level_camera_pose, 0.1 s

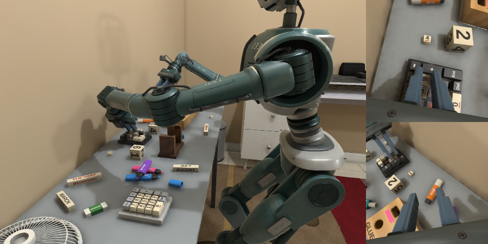R -120 276 1177, -55 64 -53, -69 0 72, 29. L -208 374 938, 19 77 60, 95 0 -30, 15. Base. Camera 426, 0 35 94, 100 0 0
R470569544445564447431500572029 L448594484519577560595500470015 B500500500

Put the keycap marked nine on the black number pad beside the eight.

L448594484519577560595500470010
